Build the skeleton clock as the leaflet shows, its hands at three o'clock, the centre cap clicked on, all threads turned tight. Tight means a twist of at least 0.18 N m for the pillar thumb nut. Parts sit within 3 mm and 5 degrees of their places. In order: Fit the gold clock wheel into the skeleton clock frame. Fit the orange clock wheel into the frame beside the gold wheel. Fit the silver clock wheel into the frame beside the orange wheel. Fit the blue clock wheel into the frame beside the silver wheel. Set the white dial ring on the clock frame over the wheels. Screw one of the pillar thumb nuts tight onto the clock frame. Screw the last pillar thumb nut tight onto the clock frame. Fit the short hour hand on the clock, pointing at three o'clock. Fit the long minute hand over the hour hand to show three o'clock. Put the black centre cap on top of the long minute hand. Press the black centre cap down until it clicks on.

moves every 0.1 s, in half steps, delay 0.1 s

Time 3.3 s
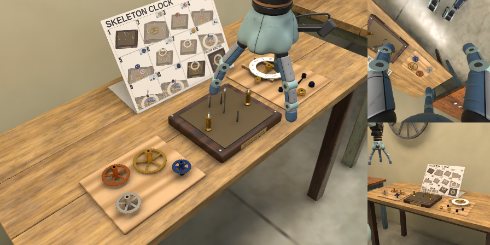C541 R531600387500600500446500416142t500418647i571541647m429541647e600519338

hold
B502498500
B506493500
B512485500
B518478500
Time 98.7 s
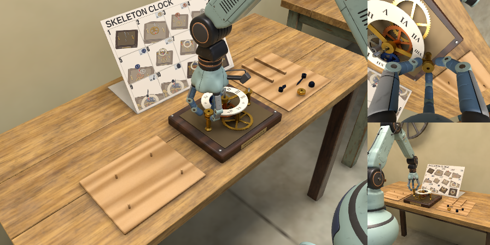C541 R512665450500600500461500408032t500476647i521512646m480512646e557540410

R500502500502380500500
R500500500500386500500t500505500i496498500m504497500
R500500500500404500500
R500500500500428500500t500505500
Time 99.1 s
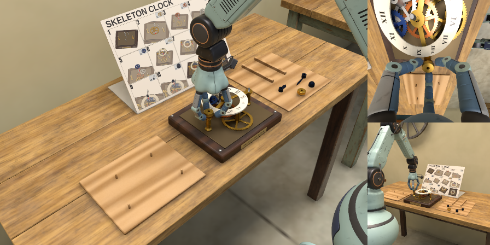C541 R512665450500600500535500406028t500478647i519511646m481511646e557540410

R500500500500460500500t500499500i496498500m504498500
Rm504498500
Rt500499500i496498501m500501500
Rt500504499i497498499m504498498
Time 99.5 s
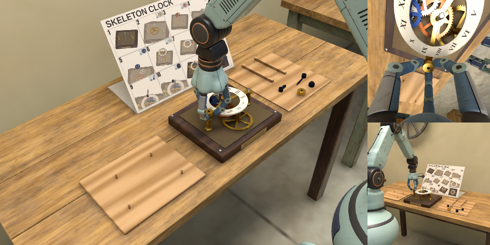C541 R512665450500600500557500418023t500478647i516509647m484509647e557540410

Rt500510497i491495495m510495495
R500500500500504500500t500513494i486492491m515491491
R500500500500522500500m515491492
R500500500500546500500m515491492
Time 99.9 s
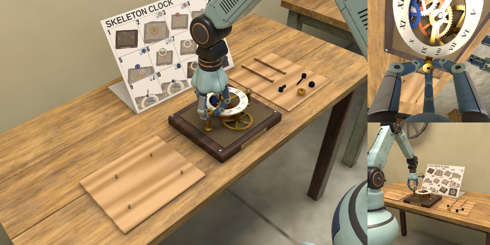C541 R512666450500600500554500416020t500481646i515509646m485509646e557540410

R500498500500576500500t500511495
R502498500500598500500
R502498500500608500500t500512494i486492491m516491491
R502498500500612500500t500514493i484490490m518490489
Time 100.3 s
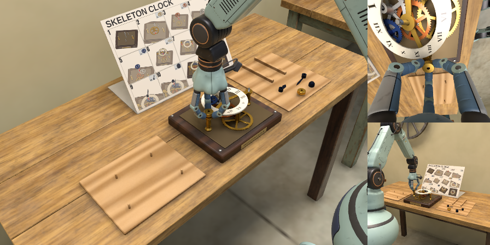C541 R512666450500600500496500400019t500481646i514509646m485509646e557540410

R502498500498612500500t500515493i482489489m520488488
R502498500498614500500t500516492i481489488m521487487
R502498498500612500500
R502498498500610500500i481488488
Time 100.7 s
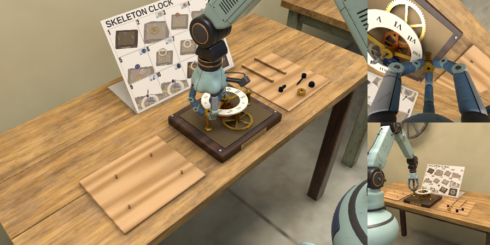C541 R512666451500600500417500445019t500482646i514509646m485509646e557540410

R502498498498612500500
R502498498498614500500
R502498498500612500500
R502498498500610500500
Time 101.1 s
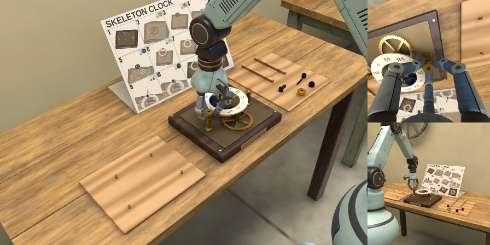C541 R512666451500600500401500515019t500482646i514509646m485509646e557540410

R502498498498610500500
R502498498498610500500
R502498498500612500500
R503498496500610500500
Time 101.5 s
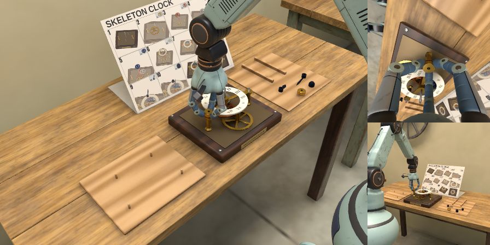C541 R512666451500600500445500583019t500482646i515509646m485509646e557540410

R501498496500610502500
R500498498500610502500
R500498498500612500500
R500498498498610500500
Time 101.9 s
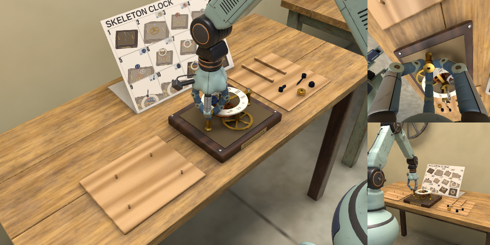C541 R512666451500600500535500594019t500482646i515509646m486509646e557540410

R500498498498612502500
R500498498500610500500
R500498498500610500500
R500498498500612500500
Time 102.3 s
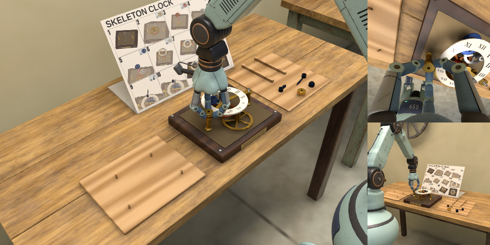C541 R512666450500600500588500547019t500482646i515509646m486509646e557540410

R500498500500614500500
R500498500500606500500i479490488m520488487
R500498500500588500500
R500498500500564500500t500512495i484492492m515491491
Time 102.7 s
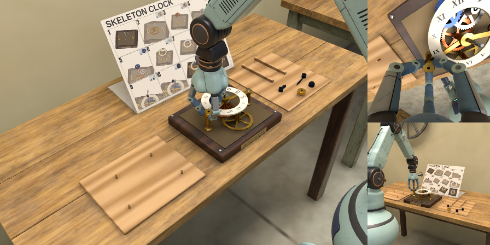C541 R512666450500600500593500462019t500482646i515509646m486509646e557540410

R500498500500534500500t500504499i495497498m505497498
R500496500500504500500t500499500i501500500m499500500
R500498500500476500500t500497500i503501500m497501500
R500498500500454500500t500497499i503502499m497502499
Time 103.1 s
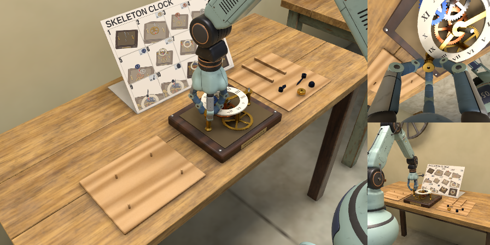C541 R512666450500600500588500452022t500480647i516509647m484510647e557540410

R500498500500424500500
R500500500500400500500t500499500m499501500
R500500500500390500500i501500500
R500500500500386500500i501501501m498501501
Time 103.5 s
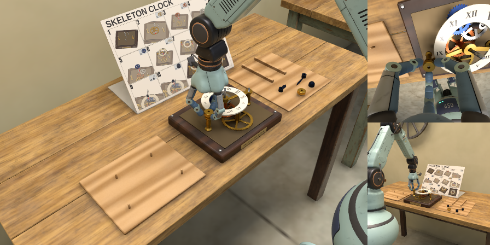C541 R512665450500600500597500522028t500478646i519511646m482511646e557540410

R500500500500386500500t500499501i502501501
R500500500500388500500m498500500
R500500500500388500500t500499500
R500500500500388500500m499500500
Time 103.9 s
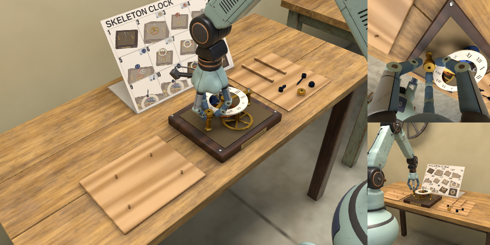C541 R512665450500600500556500583030t500477647i520512647m480512646e557540410

R502500500500386500500
R502500500500388500500
R500500500500386500500
R500500500500388500500
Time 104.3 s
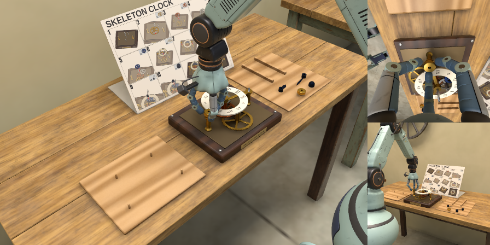C541 R513665450500600500474500597031t500476646i521512647m480512646e557540410

R500500500500386500500
R500500500500388500500
R500500500500386500500
R500500500502388500500
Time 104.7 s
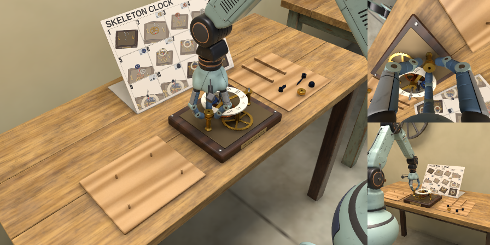C541 R512665450500600500410500544031t500476646i521512647m480512646e557540410

R500500500502386500500
R500500500500388500500
R500500500500386498500
R500500500500388498500
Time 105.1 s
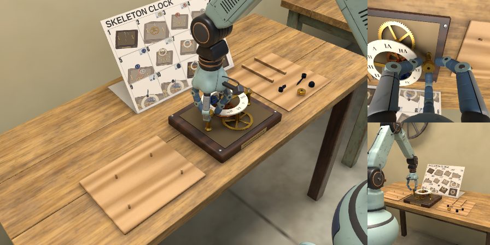C541 R513665450500600500408500461031t500476646i521512647m480512646e557540410

R500500500500388500500
R500502500500386500500
R500502500502386500500
R498500500502392500500t500504500i496498500m504498500
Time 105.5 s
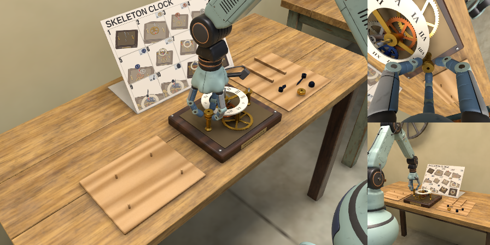C541 R513665450500600500469500405031t500476646i521512647m480512646e557540410

R500500500500408500500
R500500500500430500500t500504500i496498500m504498500
R500500500500462500500t500499500i495497500m504497500
Rm499500500
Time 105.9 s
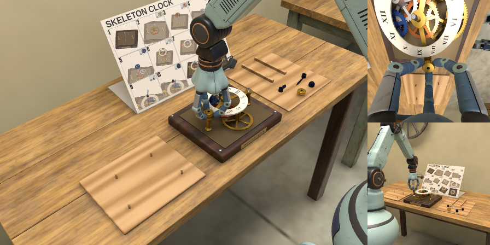C541 R512665450500600500530500405024t500480647i517510647m483510647e557540410

Rt500499500i498499500m499500500
Rt500508498i492496496m508496496
Rt500514495i485492491m516491492
R500500500500504500500t500510496i488493493m513493494
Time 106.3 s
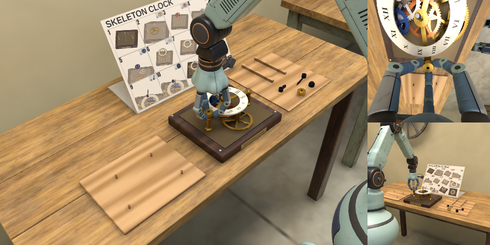C541 R512665450500600500532500405021t500481646i515509647m484509646e557540410

R500500500500520500500
R500500500500538500500t500510495i487492492m513491493
R500500500500562500500t500511495i485491492m514491492
R500500500500582500500t500512495i485491491m515490492
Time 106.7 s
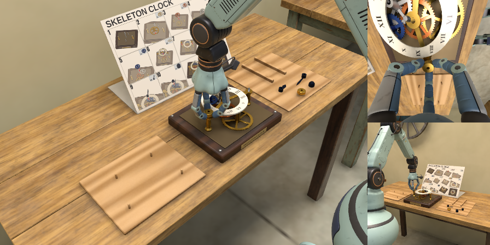C541 R512666450500600500504500400019t500481646i514508646m485509646e557540410

R500498500500592500500
R500500500500592500500t500514494i483490490m517489490
R502500500498592500500t500515492i481489488m519488488
R502498500498592500500t500516492i480488487m520487487
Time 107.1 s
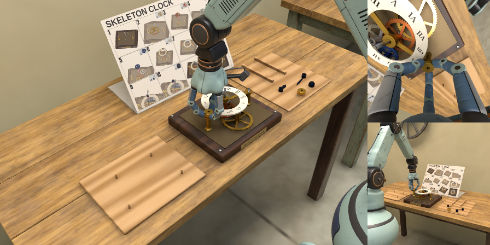C541 R512666450500600500447500415019t500482646i514509646m485509646e557540410

R502500500500582500500
R502498500500572500500i481487487
R502498500500564500500
R502500500500556500500
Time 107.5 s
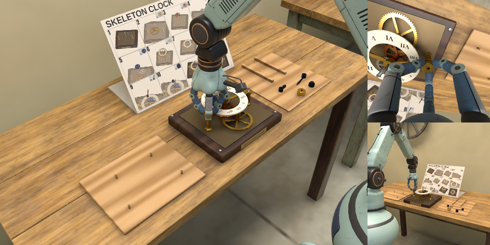C541 R512666450500600500407500464019t500482646i513509646m485510646e557540410

R502498500500554500500
R502498500500552500500
R502498500500552500500
R502498498500552500500
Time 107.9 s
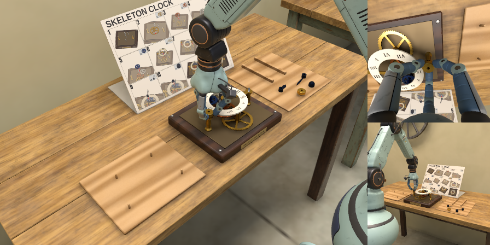C541 R512666450500600500400500498019t500482646i514509646m485510646e557540410

R502498498500554500500
R502498498500554500500
R502498498498552502500
R502498498498552502500m519485487
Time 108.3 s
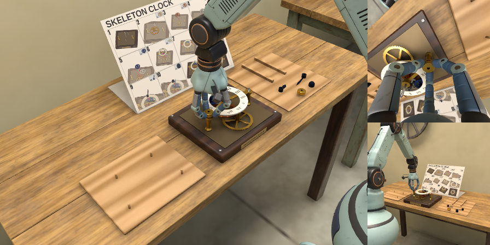C541 R512666451500600500407500538019t500482646i514508646m486511646e557540410

R502498498500552500500
R502498498500550500500i479490487m517483487
R501498496500538500500
R501498496500526500500i477492487m516483488
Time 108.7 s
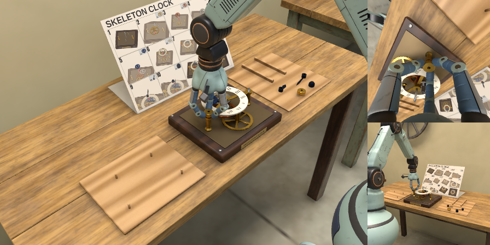C541 R512666451500600500428500569019t500482646i517506646m487510645e557540410

R500498498500520500500i475492486
R500498498500518500500
R500498498500518500500i476494487m516483488
R502498498500520500500
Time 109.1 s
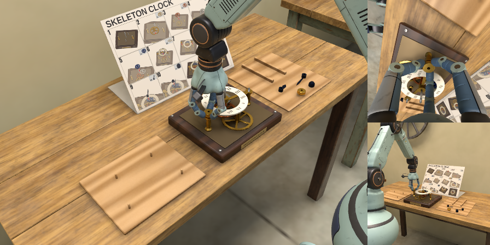C541 R512666451500600500439500579018t500483646i516505646m487511646e557540410

R502498498500532500500i476496487m516481487
R502498498498542500500i475497487m515480487
R502498500498538500500t501514493i474499487m514479487
R502498500500526500500
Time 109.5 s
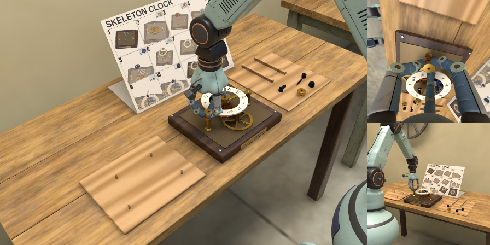C541 R512666450500600500460500592018t500483645i516504646m488513646e557540410

R502498498500520500500t501514493i474501488m514477488
R502498500500518500500
R502498500500518500500t501513493i473502487m513476487
R502498500500518500500
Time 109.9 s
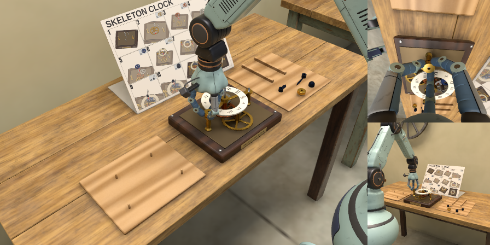C541 R512666450500600500474500597018t500484645i516504646m487512646e557540410

R500500500500498500500t501513493i473503487m513476487
Rt501513493
Rt501513493i472503487m514476486
Rt501513493i473503487
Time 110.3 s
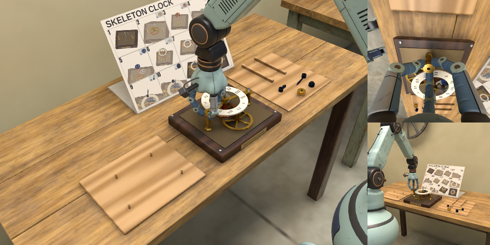C541 R512666450500600500474500597018t500484645i515505646m485510646e557540410

Rt501513493
Rt501511494i478497489m514481488
R502498500t500505498i491499497m507492496
R502496500t500499500i501500500m500501500
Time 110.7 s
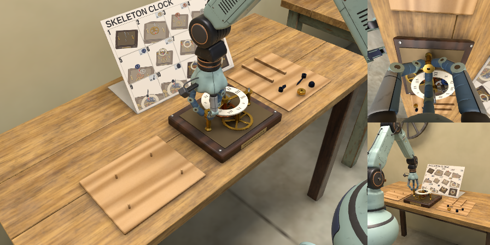C541 R512666450500600500474500597019t500483645i515505646m484510646e557540410

Rt500497500i502502500m498502500
Rt500496500i503503500m496502500
Rt500494501i505506500m495502500
Rt500495501i505507500
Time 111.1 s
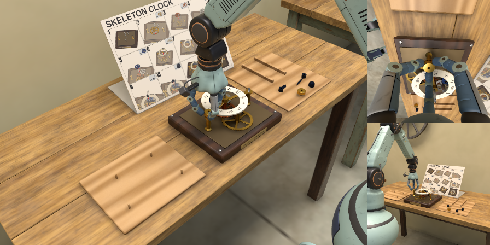C541 R512665450500600500475500597026t500479646i519507646m481512646e557540410

Ri503504500
R500492500m499500500
R502480500t500498500i501501500m498500500
R509464506500498500500t500498500
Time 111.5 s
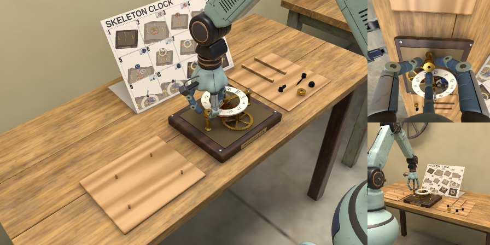C541 R512664450500600500475500597034t500475646i522512646m478513647e557540410

R518450511500492500500t500497500i502502500m497501500
R539450523500482500500
R561462537500474500500t500498500
R575478548500468500500
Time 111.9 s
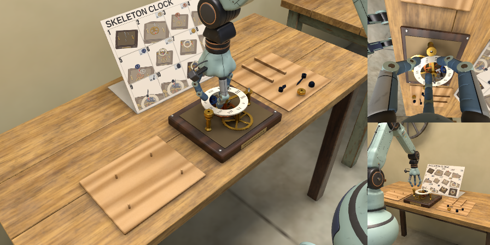C541 R519654454500600500466500594040t500472646i524514646m476514647e563535407

R580490553500464498500
R586498556500462498500
R586504556500462498500
R584508553500464498500
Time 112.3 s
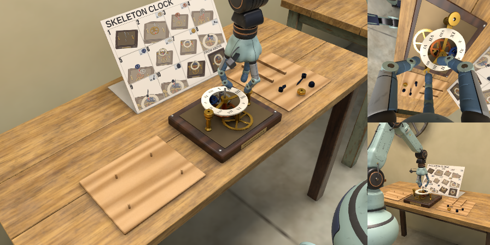C541 R537652466500600500442500581041t500471646i524514646m475514647e570533409

R584512553500464498500
R584516553502462500500
R586520554502462500500
R584524553500462498500
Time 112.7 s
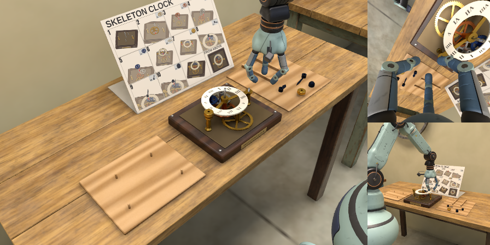C541 R555655477499600500421500562041t500471646i524514646m475514647e576534416

R582526553500462498500
R586530556502462498500
R584532553502464498500
R577536548500466498500
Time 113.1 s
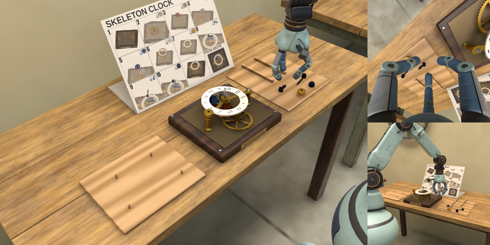C541 R574661489500600500407500538041t500471646i524514646m475514647e581538425

R570538543500468498500
R555536534502476500500
R540534525502482500500
R524528514502488498500
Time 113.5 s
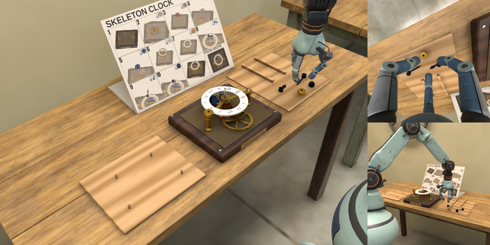C541 R588669498499600499401499517041t500471646i524514646m475514647e587545435

R511520508
R504512503
R502506502500500500500
hold
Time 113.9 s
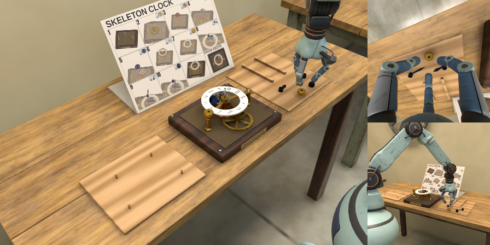C541 R590673499500600500401500513041t500471646i524514646m475514647e588548439

hold
hold
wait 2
R500510500
R500522498
